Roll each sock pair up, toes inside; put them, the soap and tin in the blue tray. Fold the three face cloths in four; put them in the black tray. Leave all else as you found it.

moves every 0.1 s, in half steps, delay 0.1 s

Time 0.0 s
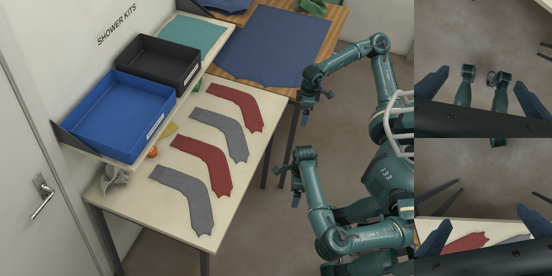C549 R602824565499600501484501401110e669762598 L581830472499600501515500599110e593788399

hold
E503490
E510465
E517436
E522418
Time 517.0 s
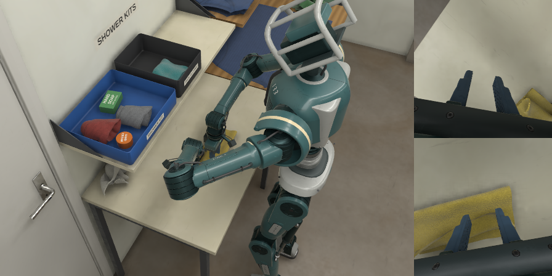C549 R509858535499600499458499409040e550787598 L479840489482598499494500600035e484747426

R503532479
R501526493500500500500
R500516500
R500506500
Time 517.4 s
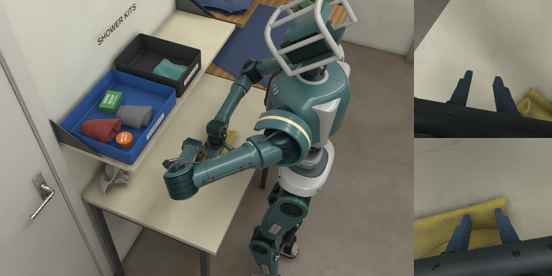C549 R510865531500600500458500409040e549790593 L479840489482598499494500600035e484747426

hold
hold
hold
R496500502
R493500503
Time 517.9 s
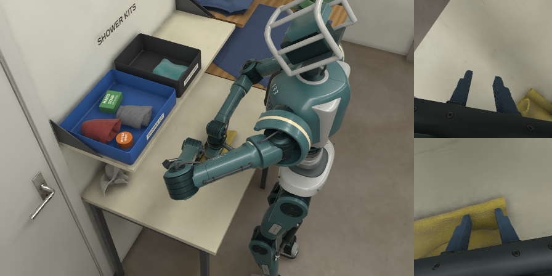C549 R510865531500600500458500409040e549790593 L479840489482598499494500600035e484747426

R487500506
R484500508
R482500508
R482500508
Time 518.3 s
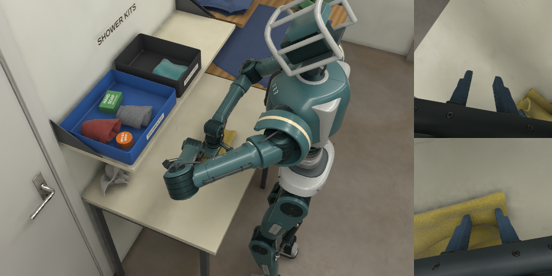C549 R507865533500600500458500409040e549789592 L479840489482598499494500600035e484747426

R482500508
R482500508
R485500505
R489500505
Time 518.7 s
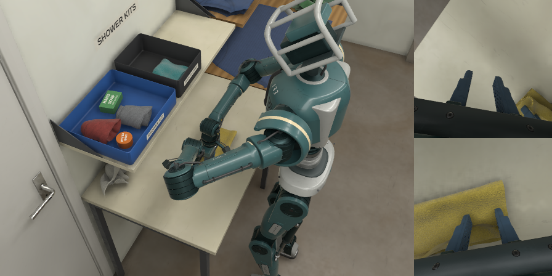C549 R504865535500600500458500409040e548789592 L479840489482598499494500600035e484747426

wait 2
R500500500
hold
R500498500
R499490503
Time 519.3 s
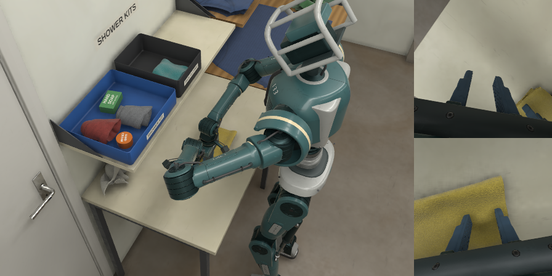C549 R503865535500600500458500409040e547788592 L479840489482598499494500600035e484747426

R501484506502500499500
R500488504
R501496502
hold
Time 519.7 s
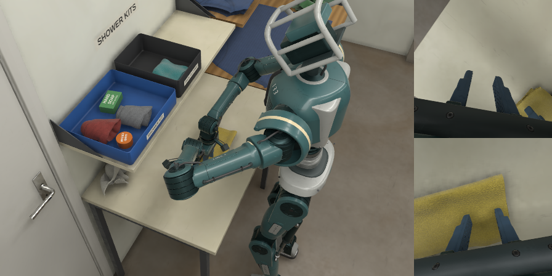C549 R503862536500600500458500409040e547787593 L479840489482598499494500600035e484747426

hold
R500500500
R501498502500500500540
R502488514500500500540
R505478529500500500538
